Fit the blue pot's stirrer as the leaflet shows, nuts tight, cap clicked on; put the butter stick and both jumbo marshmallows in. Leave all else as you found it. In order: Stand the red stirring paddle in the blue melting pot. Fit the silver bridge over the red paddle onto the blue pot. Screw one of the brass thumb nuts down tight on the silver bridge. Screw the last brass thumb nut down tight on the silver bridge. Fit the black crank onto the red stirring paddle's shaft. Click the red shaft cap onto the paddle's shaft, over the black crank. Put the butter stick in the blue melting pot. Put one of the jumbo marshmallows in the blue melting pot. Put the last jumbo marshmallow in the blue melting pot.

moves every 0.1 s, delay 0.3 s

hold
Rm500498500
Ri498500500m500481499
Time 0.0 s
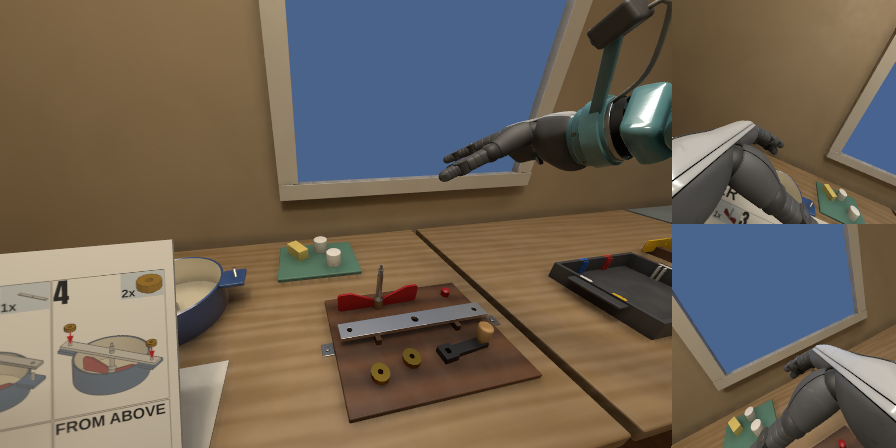C525 R544519337422549538545502589096t515488623i521606624m504606625e627535272 L416513292567545560566503425096t515512623i521394624m504394625e380557216 E469526

Ri496500500m500456485
Ri495500500m501444462
Rm502458456
Ri498500500m502481468
hold
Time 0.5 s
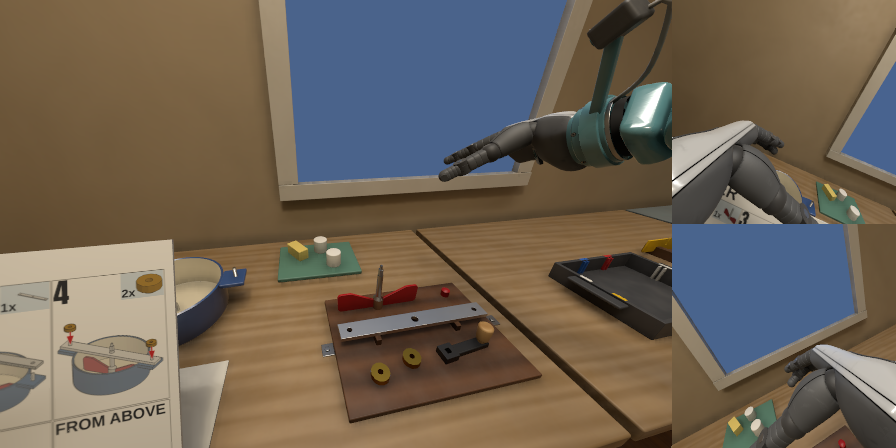C525 R544519337422549538545502589081t515488623i518606624m504563611e627535272 L416513292567545560566503425096t515512623i521394624m504394625e380557216 E469526

Rm501498493
Rm500500495
Rm500500496 E494509
E480530
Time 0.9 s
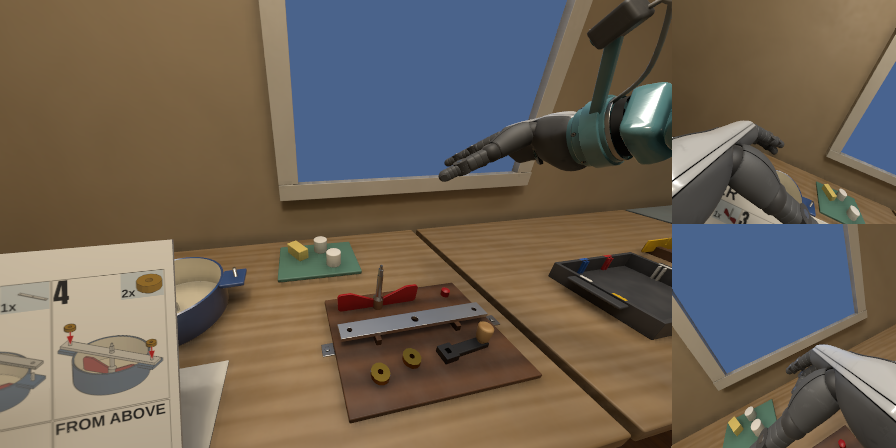C525 R544519337422549538545502589071t515488623i516605624m506544578e627535272 L416513292567545560566503425096t515512623i521394624m504394625e380557216 E469526

E467552
E463559
E472544
hold
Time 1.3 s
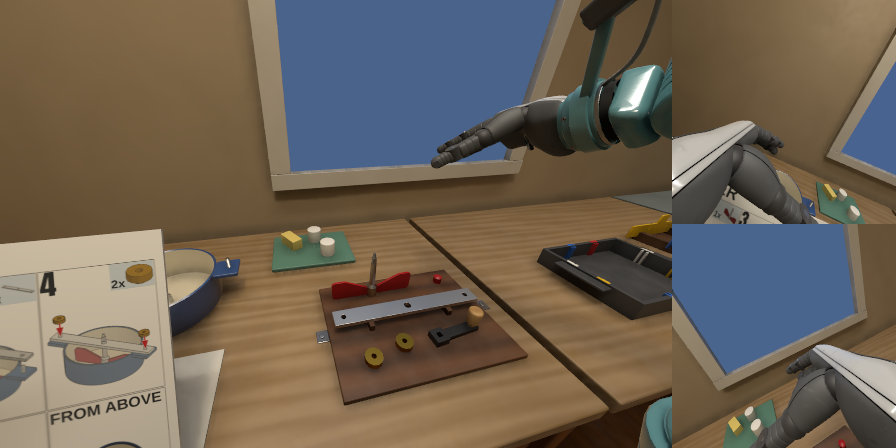C531 R537517340419549533539502592072t515488623i516605624m506544574e624533281 L412511287562545564570503429096t515512623i521394624m504394625e381555209 E465531

hold
hold
hold
hold
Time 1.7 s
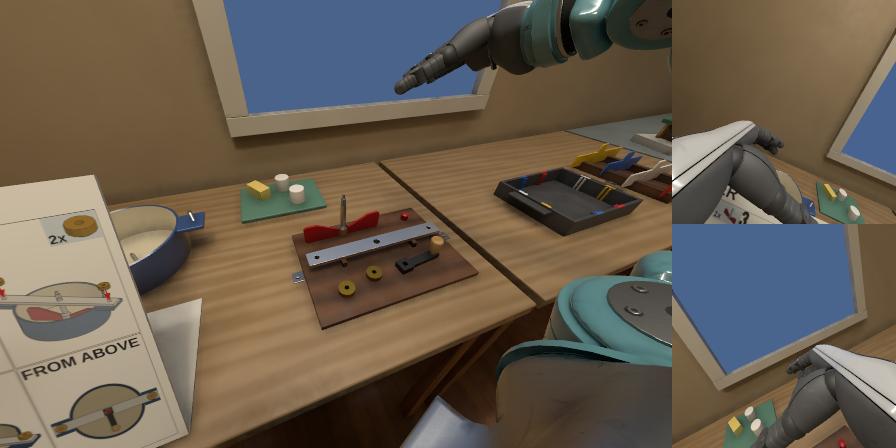C540 R526514344417549525530502595072t515488623i516605624m506544574e618529293 L407507279556545570577503436096t515512623i521394624m504394625e383552198 E460540

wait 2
R500497499e501496498 L500497499
R501492499e502489495 L501491499e502492498
R502485499e503482494 L502485498e504485497
R502480499e503477496 L502480498e505480496
R501476499e502476500 L501476499e506477497
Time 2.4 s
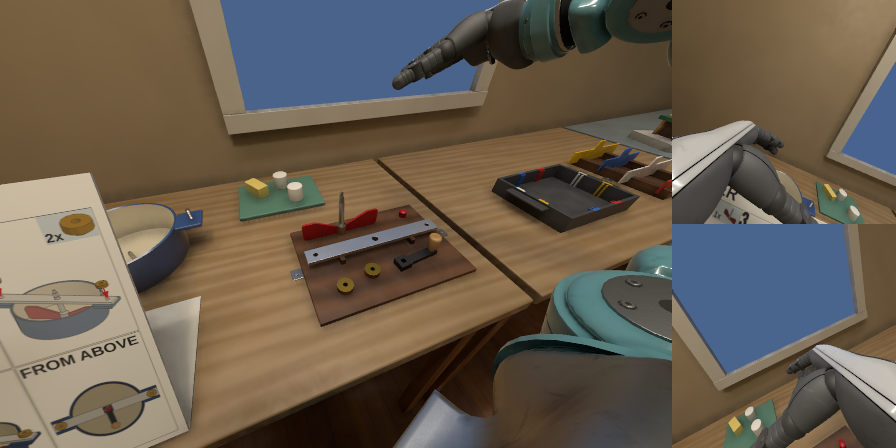C540 R525513344417549525530502595072t515488623i516605624m506544574e618528293 L406507279556545570577503436096t515512623i521394624m504394625e384551198 E460540

R500473499501500501500e501475503 L500473500501500500500e506474498
R500474500e501476503 L500474500e506475497
R500475500e500476503 L500476500e506476497
R500478500e500477503 L500478500e506477498
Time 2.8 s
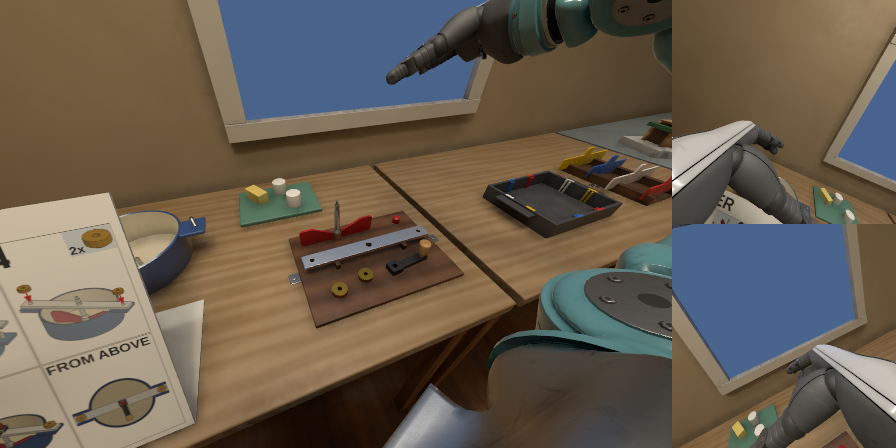C540 R523512347416549525530502595072t515488623i516605624m506544574e616527296 L404505282556545570577504436096t515512623i521394624m504394625e383550201 E460540

R500478500e500477503 L499478500e506477497
R500478500e500477503 L499478500e506476497
R499478500e500477503 L500478500e506476497
R499477500e499478505 L500477501e505475498
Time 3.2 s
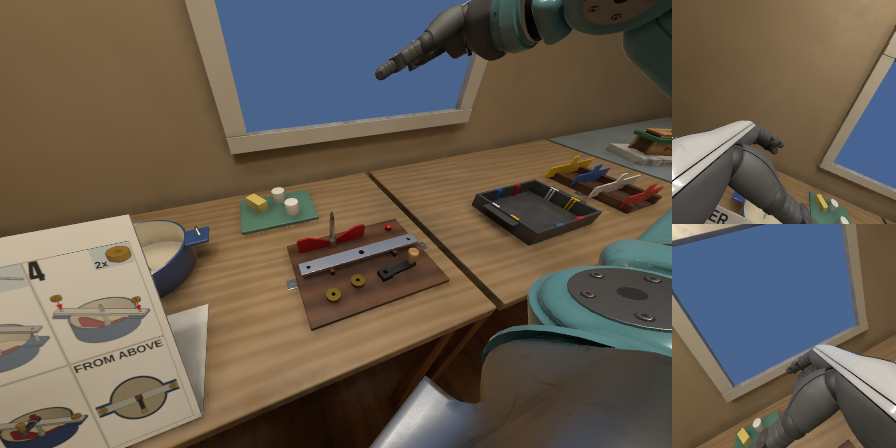C540 R520512351416548526530502595072t515488623i516605624m506544574e614527301 L401505285556544570577504436096t515512623i521394624m504394625e382550203 E460540

R500477501e498480505 L500477501e505476498
R500479501e499481504 L500480501e505479498
R500479500e498481505 L500480500e505479498
R499479500e498481505 L499479500e505477498
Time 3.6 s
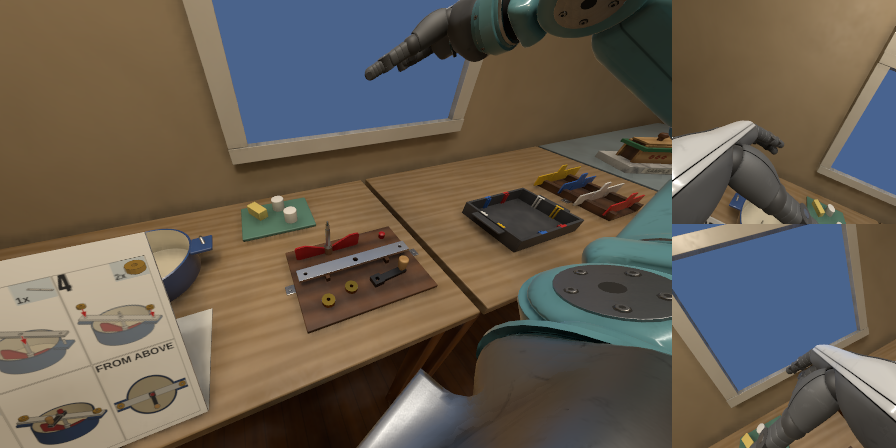C540 R517512354416548525530502595072t515488623i516605624m506544574e611528306 L398505289556544570577504436096t515512623i521394624m504394625e382550205 E460540

R499478501500500499500e497481506 L499478500e505476499
R499479501e497482506 L499479501e505478500
R500480501499500500500e498482504 L499480501499500500500e505478500
R500482501e500481502 L499482501e505480498
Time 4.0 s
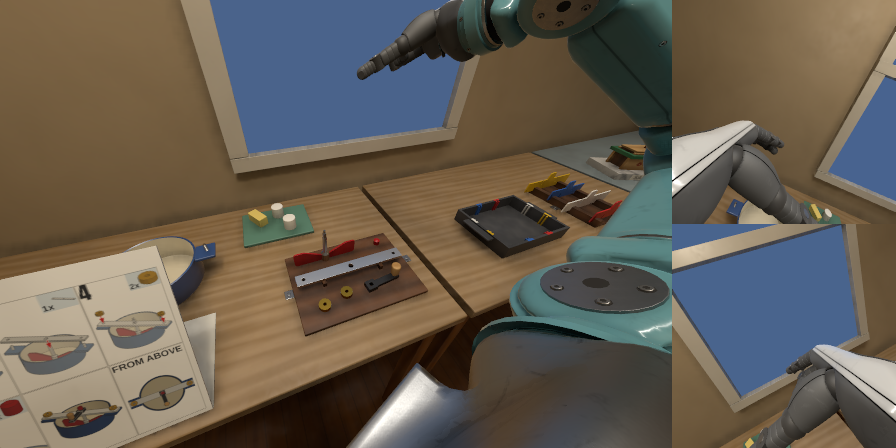C540 R515512357416549525530502595072t515488623i516605624m506544574e608530310 L396506291556544570577504436096t515512623i521394624m504394625e382550207 E460540

R499486501e500483501 L500487501e504484497
R498492500e499491502 L500493501
Re499498502 L499498501
R500500501
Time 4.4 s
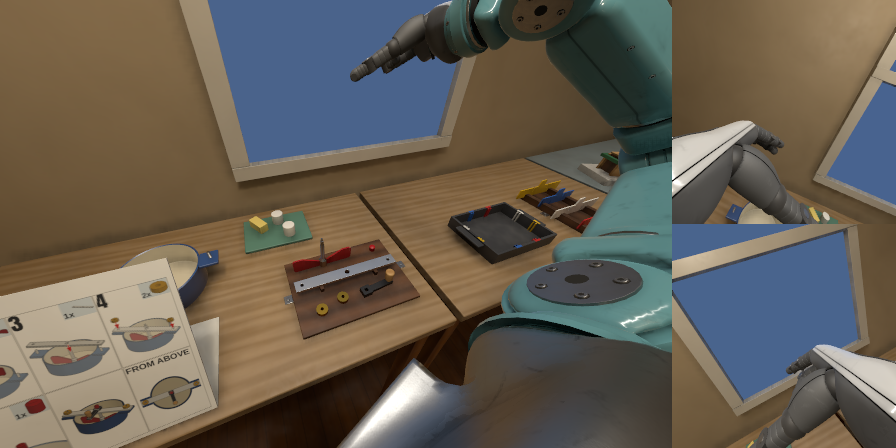C540 R513514359416549525530503595072t515488623i516605624m506544574e605532314 L394508294556545569577503436096t515512623i521394624m504394625e382552209 E460540

hold
hold
hold
hold
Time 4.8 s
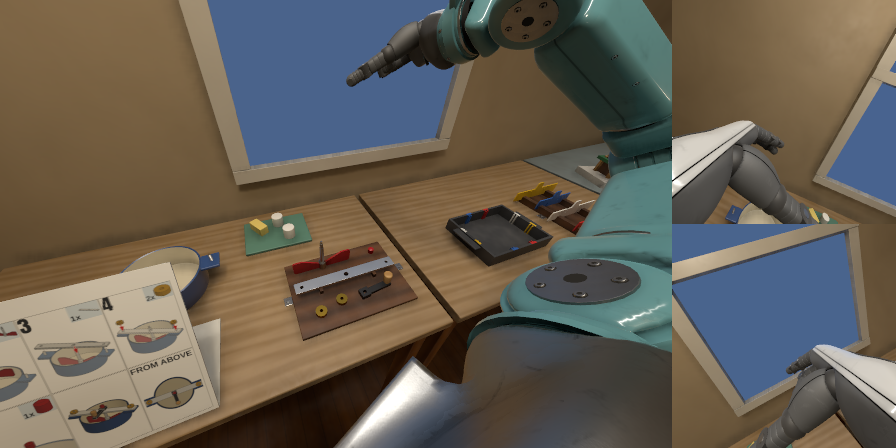C540 R512515360416549525530502595072t515488623i516605624m506544574e605533315 L393509295556545569577503436096t515512623i521394624m504394625e382552209 E460540

B503502506
B509507519
B516514534
B523520547
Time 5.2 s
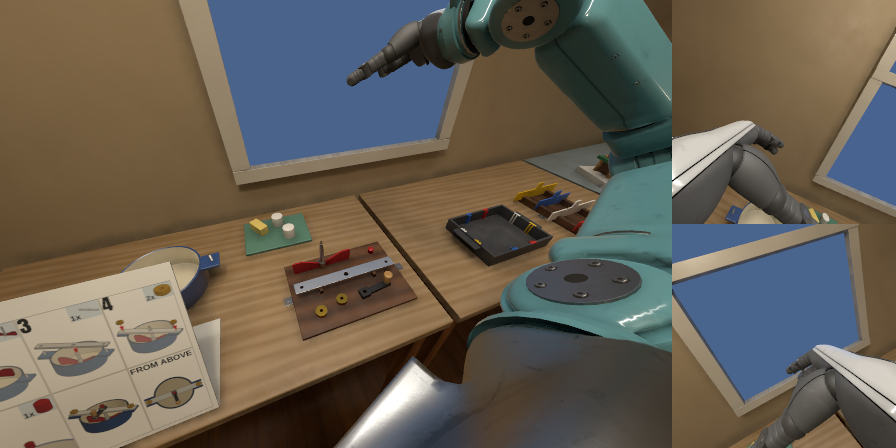C540 R512515360416549525530502595072t515488623i516605624m506544574e604533315 L393509295556545570577503436096t515512623i521394624m504394625e381552209 E460540

B528525558
B531528566
B533529570
B533529570
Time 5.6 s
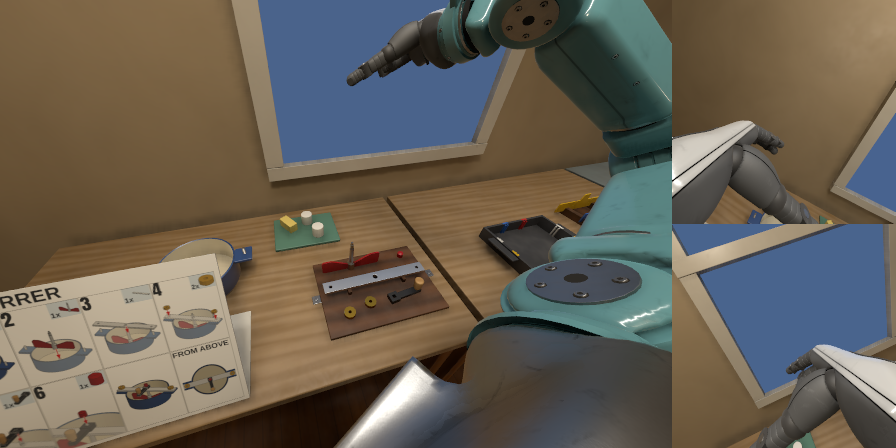C540 R512515360416549525530503595072t515488623i516605624m506544574e605533315 L393509295556545570577503436096t515512623i521394624m504394625e382552208 E460540

B531528567
B527525560
B523520549
B517514536
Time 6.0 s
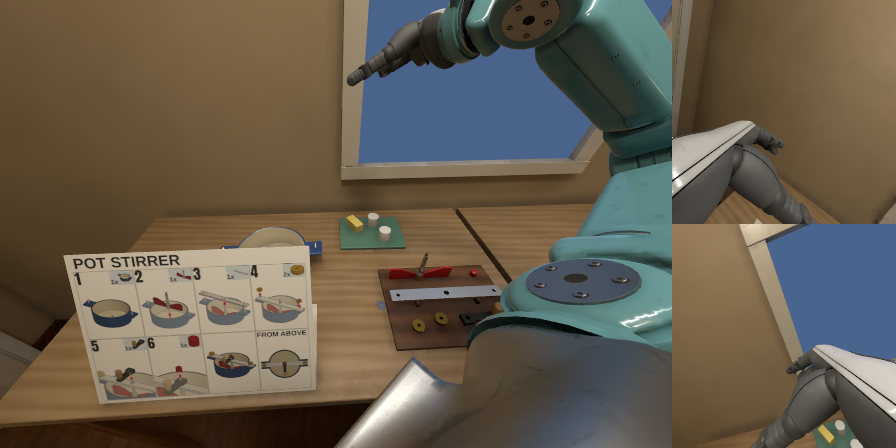C540 R512515360416549525530503595072t515488623i516605624m506544574e605532314 L393509295556545570577503436096t515512623i521394624m504394625e382552208 E460540

B510508522
hold
hold
hold
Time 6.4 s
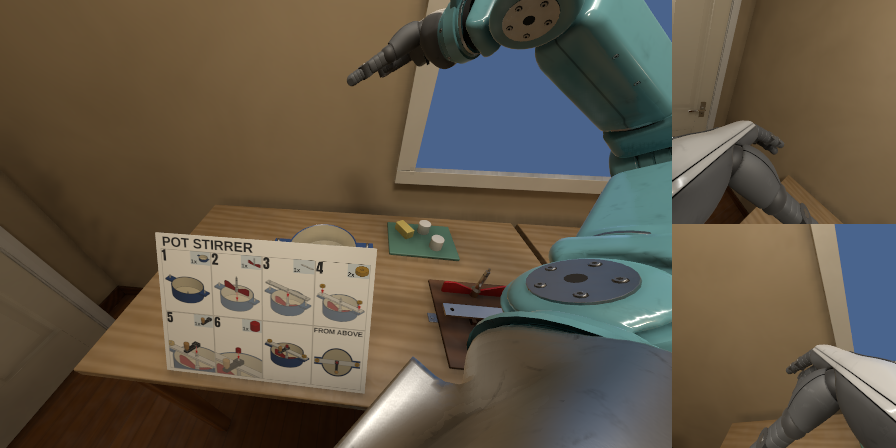C540 R513515360417549525530502595072t515488623i516605624m506544574e606532314 L393509295556545569577503436096t515512623i521394624m504394625e383552208 E460540

hold
hold
hold
hold
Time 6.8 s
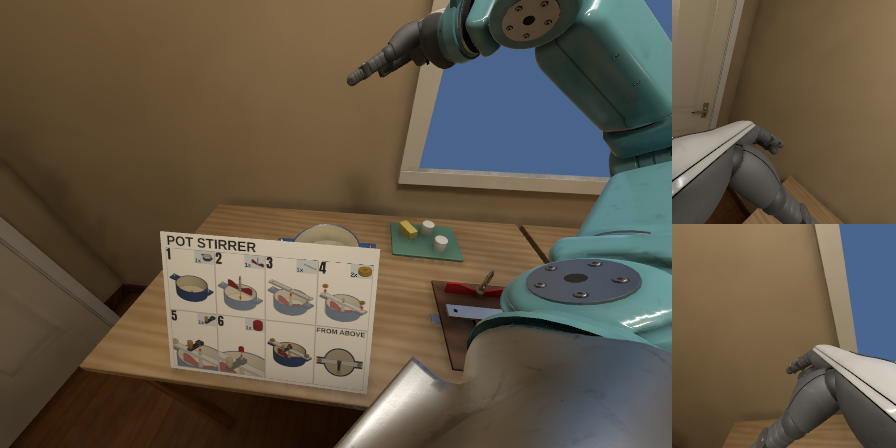C540 R512515360416549525530502595072t515488623i516605624m506544574e605533315 L393509295556545570577503436096t515512623i521394624m504394625e382552209 E460540

hold
hold
hold
R500500500
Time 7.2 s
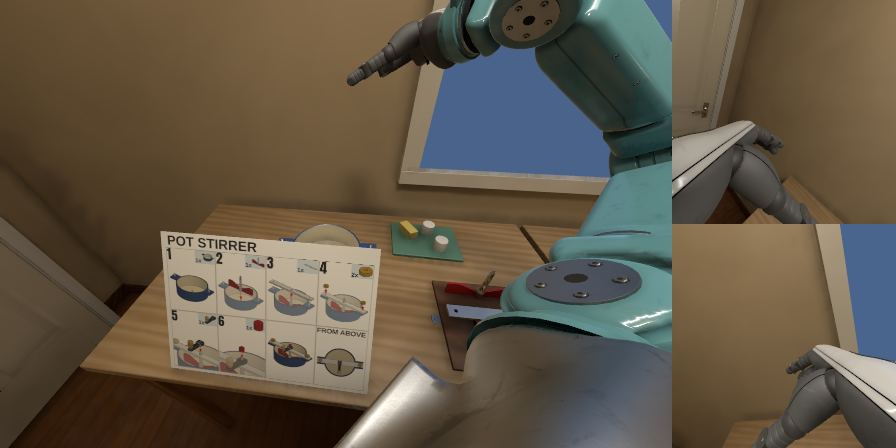C540 R512515360416549525530502595072t515488623i516605624m506544574e605533315 L393509295556545570577503436096t515512623i521394624m504394625e382552209 E460540

R498501500500498499500
R496504501499496498500
R493507502498494498500e494508508
R491509502498492497500e491513512
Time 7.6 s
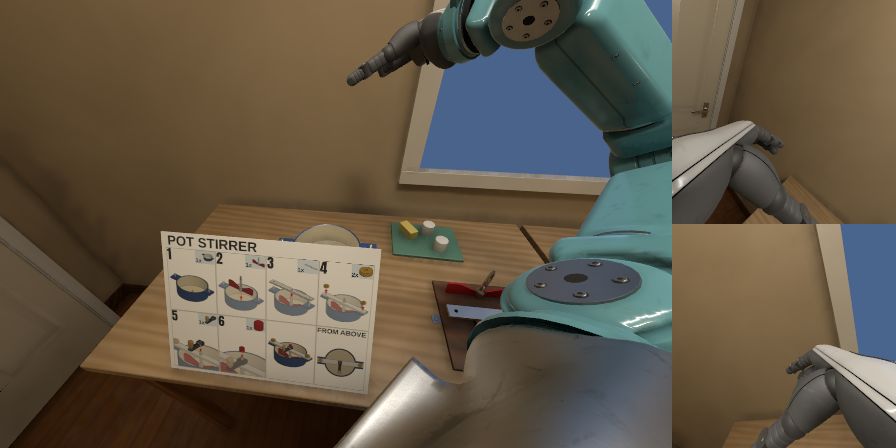C540 R512515360416549524529502596072t515488623i516605624m506544574e605533315 L393509295556545570577503436096t515512623i521394624m504394625e382552209 E460540

R490511503498490496500e490516513
R490514504497488496500e489519513
R491518505497486497500e489525512 Le500501502
R494521506497485498500e489531510
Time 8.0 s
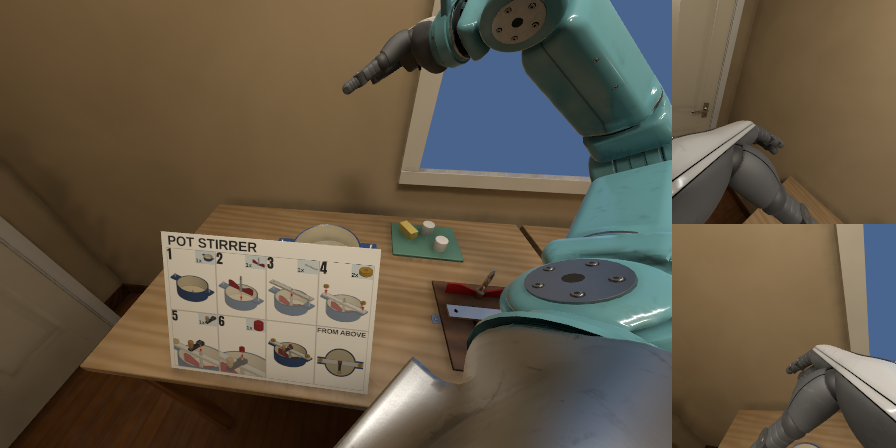C540 R509519360416553513518504598072t515488623i516605624m506544574e602537319 L393509295556545570577503436096t515512623i521394624m504394625e382552209 E460540

R498526509496485499500e488536508
R503529510495485500500e488540505
R508534512495486502500e493543497
R516539514496487504500e495546490
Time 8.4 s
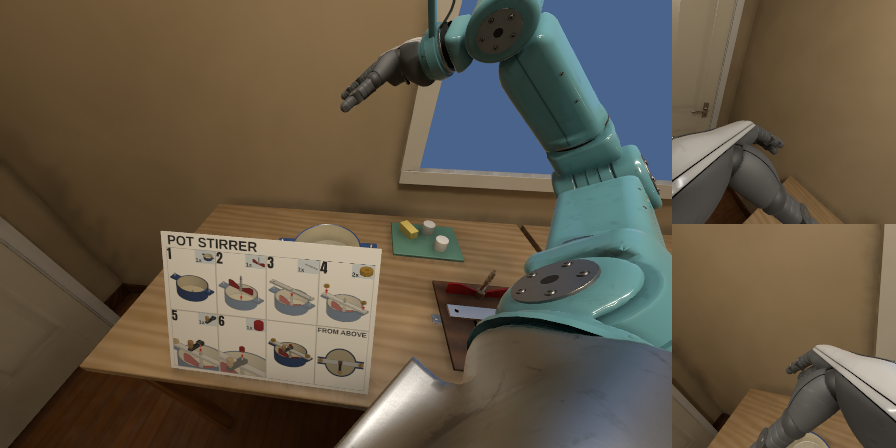C540 R506527362418556493498509600072t515488623i516605624m506544574e597549323 L393508295556545569577503436096t515512623i521394624m504394625e382552209 E460540

R525545515497489505500e498547483
R534550514497492506500e500547476
R543555512498495506500e504545468
R552558508499498506500e507540460
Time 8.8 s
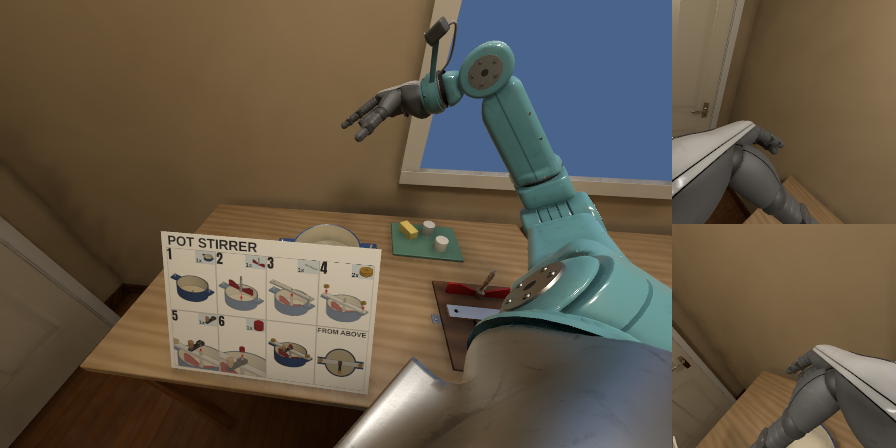C540 R513543367418551474478514597072t515488623i516605624m506544574e594569320 L393509295556545570577503436096t515512623i521394624m504394625e382552209 E460540

R560561503500501506500e509535454
R568562496501504505500e511529449
R574561488502507502500e513522446
R577556480503509500500e513514444
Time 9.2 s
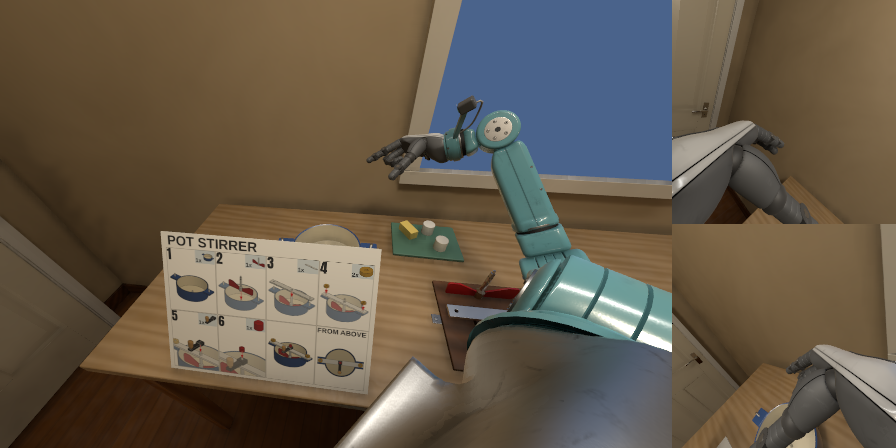C540 R533567370414542470473514595072t515488623i516605624m506544574e597586304 L393509295556545570577503436096t515512623i521394624m504394625e382552209 E460540

R578549473503511498500e512507444
R577542467504511496500e511501446
R574535462504511494500e510497449
R568526461504511492500e508493453
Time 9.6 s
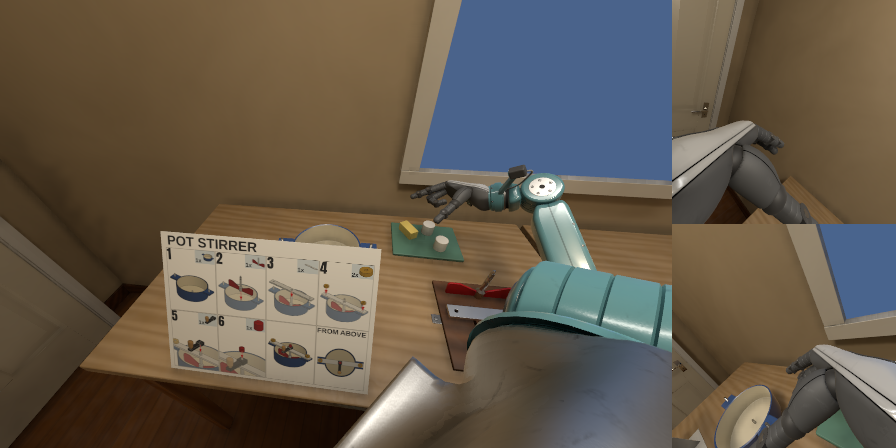C540 R565590363410540483486510599072t515488623i516605624m506544574e601594280 L393509295556545569577503436096t515512623i521394624m504394625e382552209 E460540

R560518461504510492500e506491459
R551512464503508492500e505489466
R542508469502507493500e504489472
R531504476502505494500e503491479
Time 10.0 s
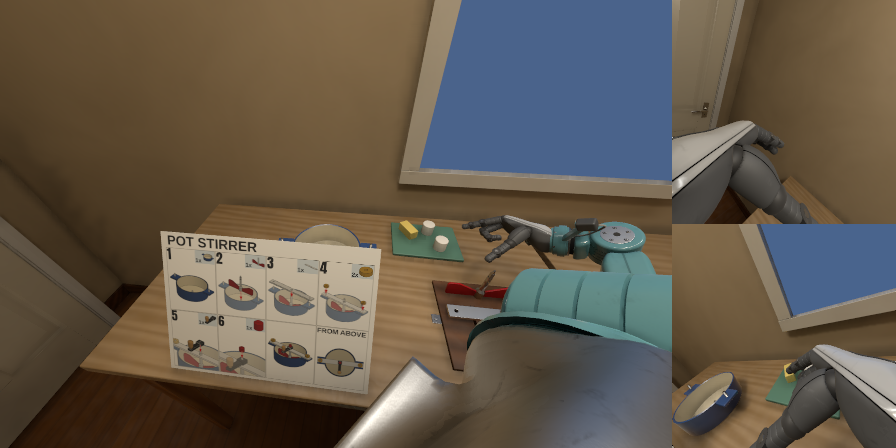C540 R594602347413549501503504600072t515488623i516605624m506544574e605591260 L393509295556545570577503436096t515512623i521394624m504394625e382552209 E460540

R520502483502503495500
R510501491
R503500497
hold
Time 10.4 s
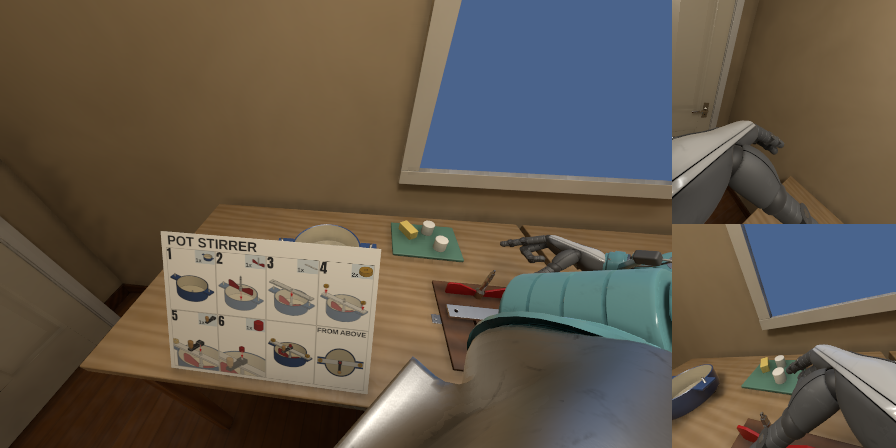C540 R609605337418557510512500599072t515488623i516605624m506544574e606588251 L393508295556545570577503436096t515512623i521394624m504394625e382552209 E460540

hold
R494506501t500504501i499496501
R488513502t500510501i499491501
R485516502t500511501i500489501
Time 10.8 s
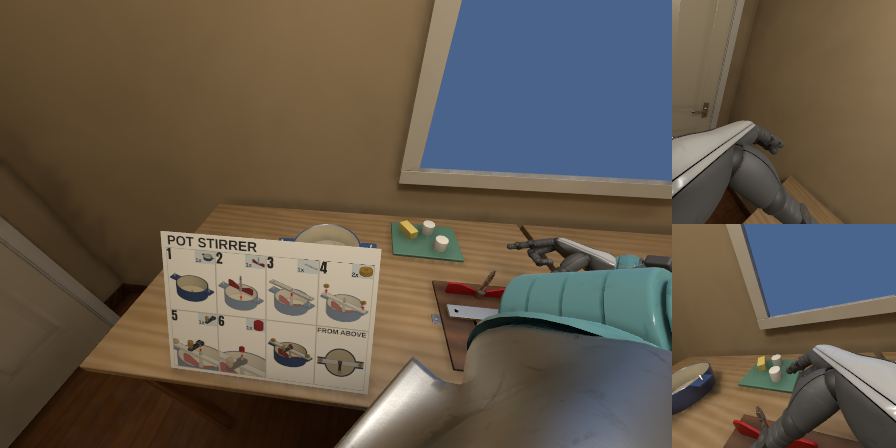C540 R609605336419557510512500599072t515488623i516605624m506544574e606587250 L393508295556545570577503436096t515512623i521394624m504394625e382552209 E460540

R486513502t500513500i500487500
R491508501t500512500i500487500
Rt500513500i500487500
Rt500514500i500487500
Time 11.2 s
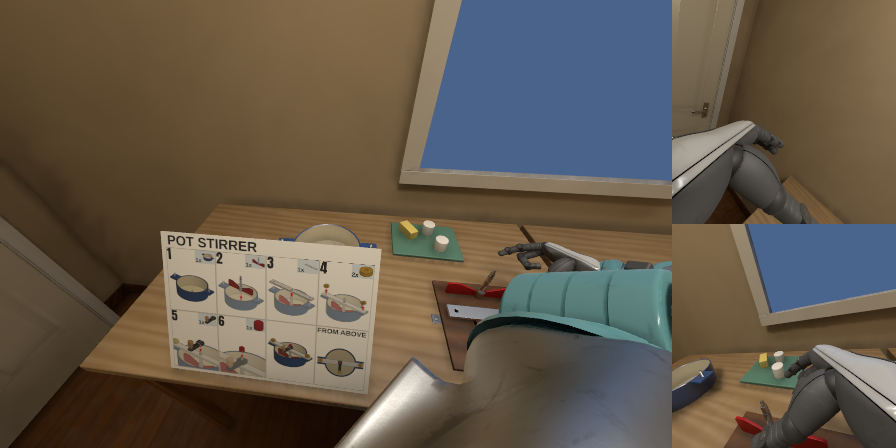C540 R604610337419557509511500599053t515500624i515593625m506544574e603591249 L393508295556545570577503436096t515512623i521394624m504394625e382552209 E460540

Rt500513500i500488500
Rt500510500i500488500
Rt500509500i500488500
Rt500508500i500495500
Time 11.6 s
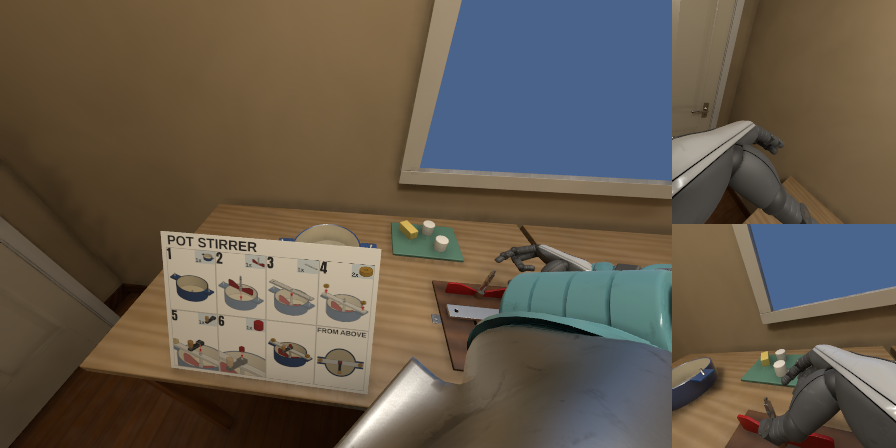C540 R603611337419557510511500599029t515516624i515577625m506544574e602591249 L393508295556545570577503436096t515512623i521394624m504394625e382552209 E460540

Rt500508500i500495500
Rt500502499i500495499
Rt501512497i502484496m500500498
R499501500t500501500i500499500m499500500
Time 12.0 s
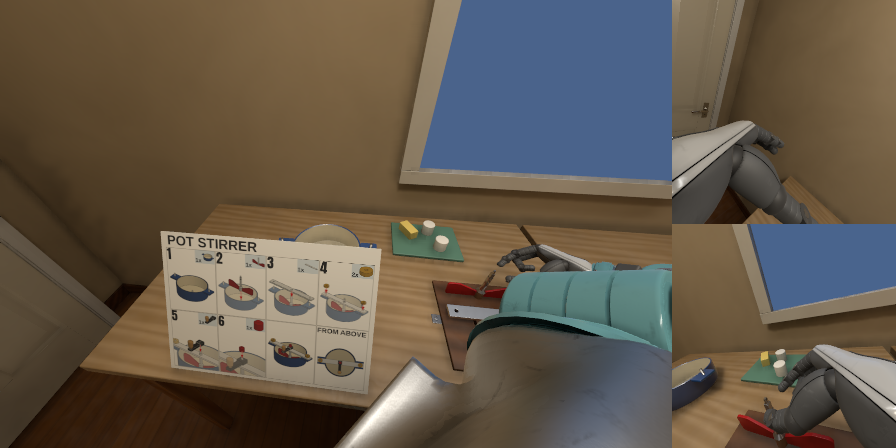C540 R603611337419557510511500599015t515526624i515567625m506543574e602591249 L393508295556545570577503436096t515512623i521394624m504394625e382552209 E460540

R494505501t500509498i501494498m500500499
R488509502t499496501i499505502m500500501
R486510502t500501501i500500501
R488509502
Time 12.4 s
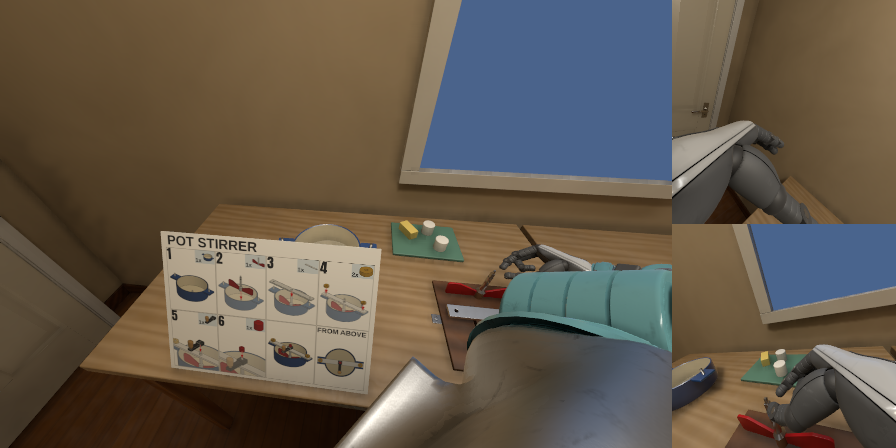C540 R602612337419557510511500599005t516531623i516559624m506544573e602592249 L393508295556545570577503436096t515512623i521394624m504394625e382552209 E460540

R493506501t500503501i500498501
R497503500t500504500i500497500
R499502500t500505500i500496500
Rt500505500i501495500
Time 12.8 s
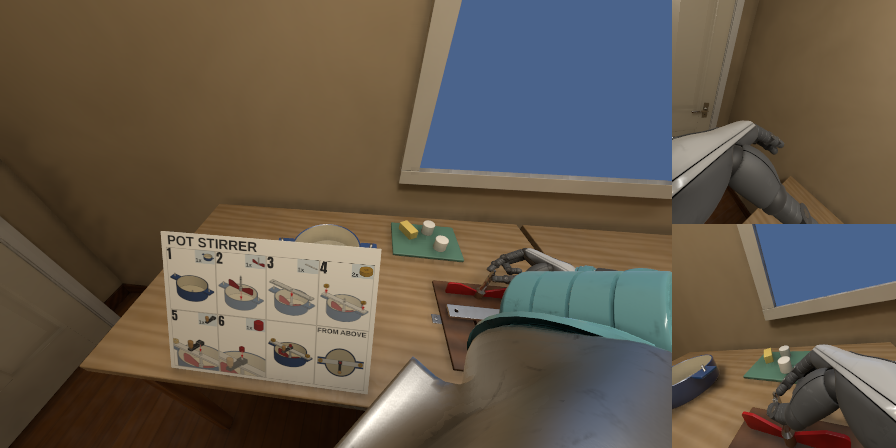C540 R598615338419557509511500599004t515532624i516560625m506543574e599594248 L393508295556545570577503436096t515512623i521394624m504394625e382552209 E460540

Rt500504500
Rt500501499i500499499
Rt500505498i500495498m500500499
Rt500509496i501491496m500500497
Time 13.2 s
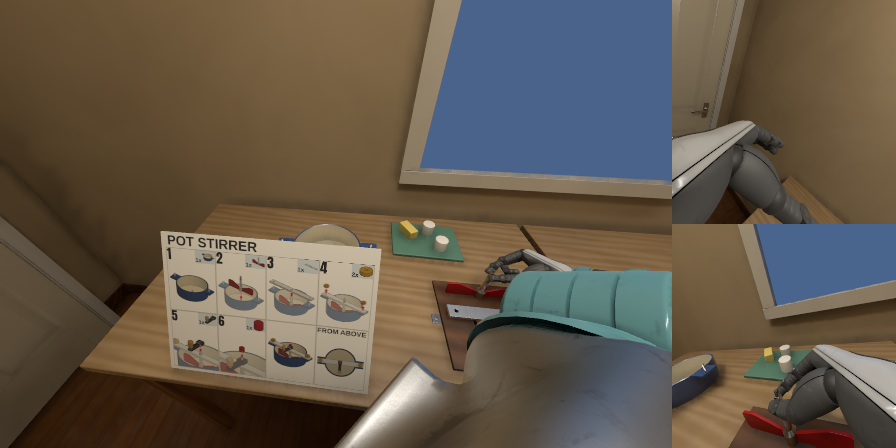C540 R597616338419557510511500599000t516536625i516556626m506543574e599594248 L393508295556545570577503436096t515512623i521394624m504394625e382552209 E460540

Rt501510497
R500496500i502491497m500500497
R500487500m500500497
R495480501m500500497
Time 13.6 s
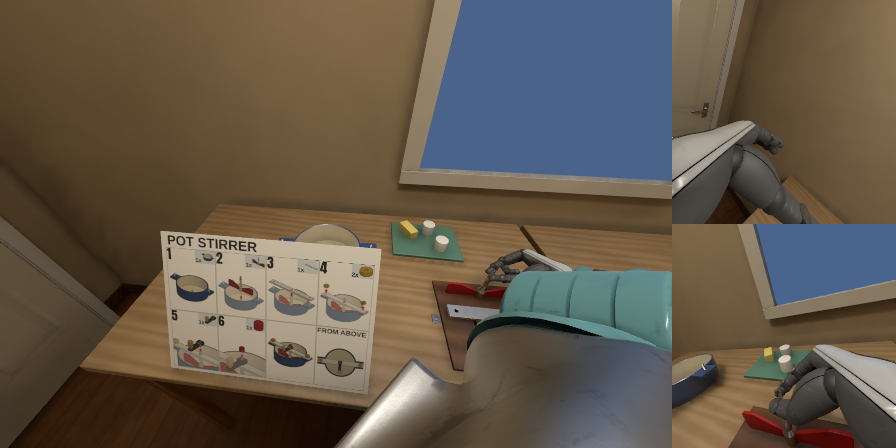C540 R597616338419557509511500599000t515537624i516555625m506544572e599594248 L393508295556545570577503436096t515512623i521394624m504394625e382552209 E460540

R486477504m500500497
R474477508
R461478512m500500497
R453478514
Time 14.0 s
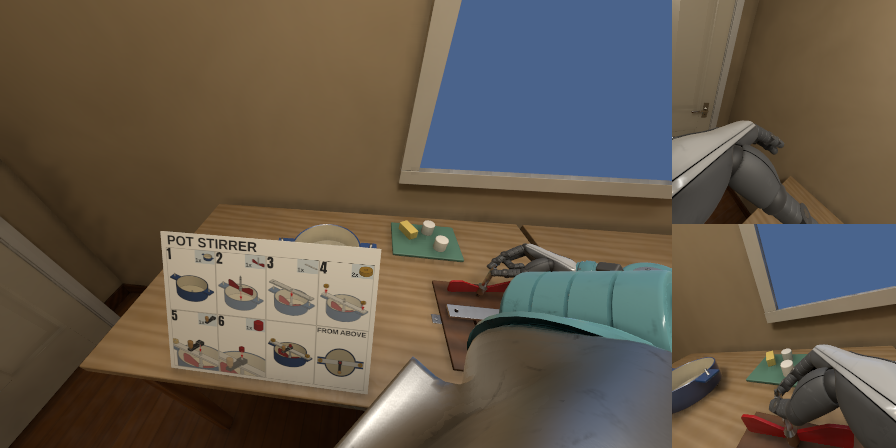C540 R595609339419558509511500599000t515537624i517556625m506544568e600593247 L393508295556545570577503436096t515512623i521394624m504394625e382552209 E460540

R450477515
R450477515m500500497
R449478515
R449480515500499501500
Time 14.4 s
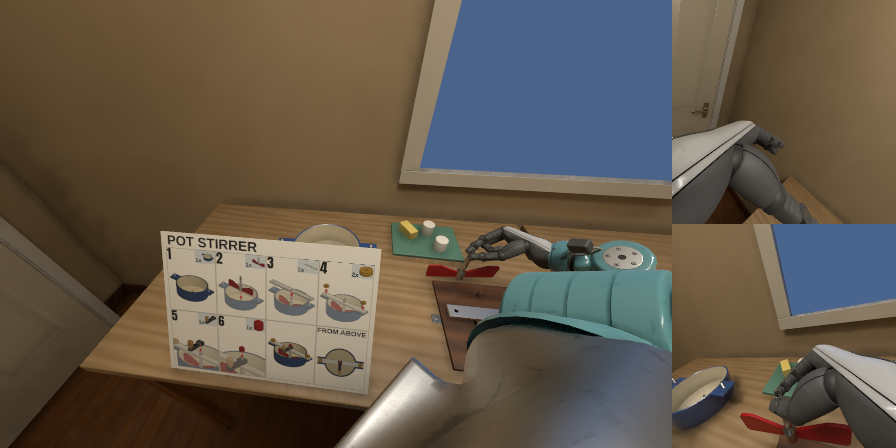C540 R577600344419558509511500599000t515537624i517556625m506544566e600593248 L393508295556545570577503436096t515512623i521394624m504394625e382552209 E460540

R448483516m500501499
R447487516
R446489516
R446492516
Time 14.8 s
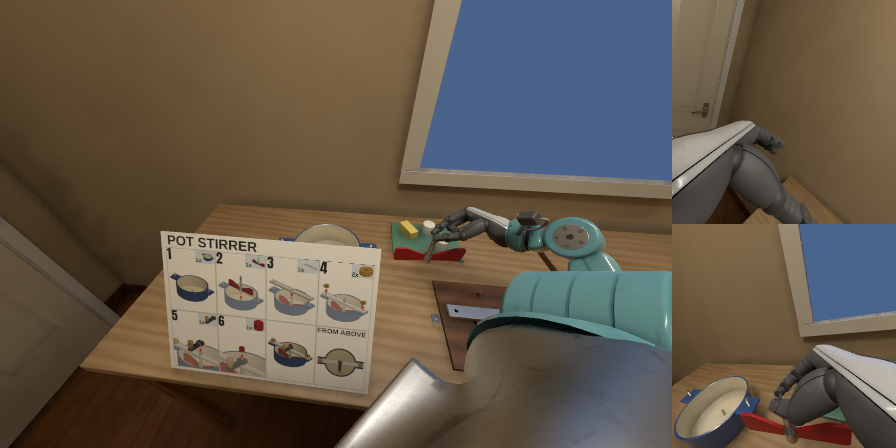C540 R556591351419557508510500599000t515537624i517556625m506544563e602593256 L393508295556545570577503436096t515512623i521394624m504394625e382552209 E460540

R446496516500500500500
R446499517
R446502517
R446505516
